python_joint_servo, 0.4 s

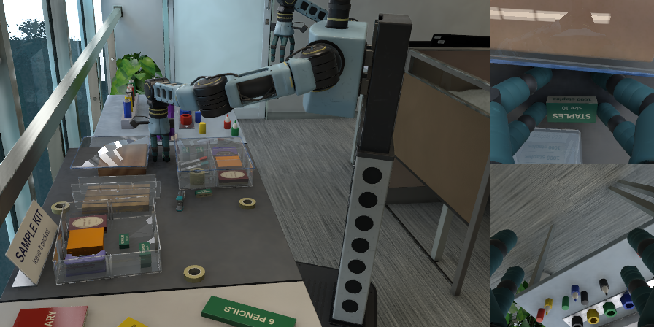R joints 118 107 -89 135 105 -115 -49, 271 -389 1061, 0 0 -100, 17 98 0, 90, tips 19 -53 131, 19 53 131, -19 53 131, -19 -53 131. L joints 72 20 -85 62 -105 81 -20, 567 123 815, 0 0 -100, 47 -89 0, 31, tips 19 23 131, 19 -24 131, -19 -31 131, -19 30 131. Torso joints 682. Base. Camera -32 1424 1451, 21 -88 -42, -97 -25 4
right.servo_j([2.056, 1.869, -1.549, 2.360, 1.833, -2.012, -0.848])
right.gripper.move(0.090)
right.move_thumb(0.019, -0.053, 0.131)
right.move_index(0.019, 0.053, 0.131)
right.move_middle(-0.019, 0.053, 0.131)
right.move_ring(-0.019, -0.053, 0.131)
left.servo_j([1.254, 0.352, -1.478, 1.080, -1.828, 1.414, -0.353])
left.gripper.move(0.031)
left.move_thumb(0.019, 0.023, 0.131)
left.move_index(0.019, -0.024, 0.131)
left.move_middle(-0.019, -0.031, 0.131)
left.move_ring(-0.019, 0.030, 0.131)
torso.move(0.682)
base.move(0.000, 0.000, 0.000)

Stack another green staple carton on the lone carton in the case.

right.move_ring(-0.019, -0.054, 0.131)
left.gripper.move(0.017)
left.move_thumb(0.019, 0.015, 0.131)
left.move_index(0.019, -0.017, 0.131)
left.move_middle(-0.019, -0.030, 0.131)
left.move_ring(-0.019, 0.029, 0.131)
base.move(0.000, 0.000, 0.001)
